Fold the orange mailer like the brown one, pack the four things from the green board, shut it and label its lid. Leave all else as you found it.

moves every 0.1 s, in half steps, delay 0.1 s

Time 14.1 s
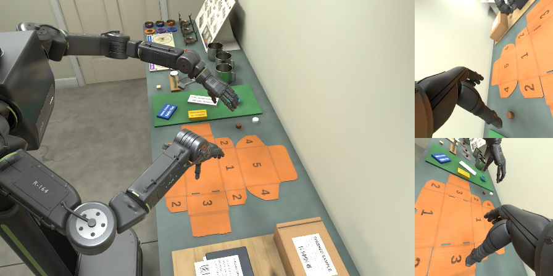C544 R496687415500600500546500589081t513490603i518589604m503590605r489590602l476588586e440646336 L513686489539592508434522572080t513510603i517411604m503415605r489412603l476412586e412647530

Li496500500m502542464r502551462l506553484
Lm502523467r502533458l505543462
Ll502519464
Lm500502493l500501480
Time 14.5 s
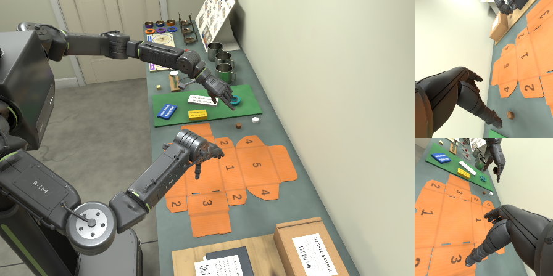C544 R496687415500600500546500589081t513490603i518589604m503590605r489590602l476588586e440646336 L513686489539592508434522572060t513510603i513412604m505463569r491466564l482468564e412647530

Lm500501495l500498494
R498500502t500501500r500497500l500498501 L498500498i500501500r500499496l500500496
R497506512500498500500t500509502i500496501m500497500 L498506496t500494502i500506502
R495512520500496500500t500503501i500497501 L500512496t500497501i500503501
